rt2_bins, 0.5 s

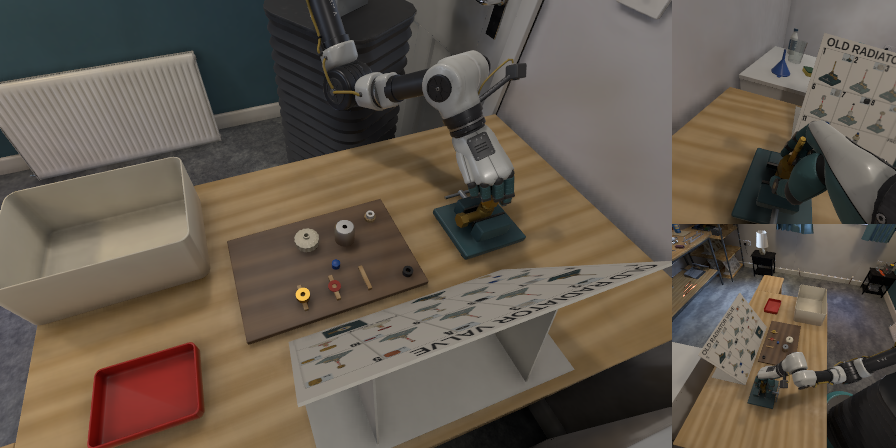R 626 -289 104, 26 31 -91, 80 -59 3, 18, tips 15 24 124, 15 71 126, 6 43 73, -10 40 66, -21 39 59. Base. Camera 703 -824 584, -41 45 -79, 75 67 -1

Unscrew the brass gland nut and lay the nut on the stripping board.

0 122 106 128 128 128 128 208 128 129 128 128 128 128 128 128 128 128 128 128 128 128 128 128 128 128
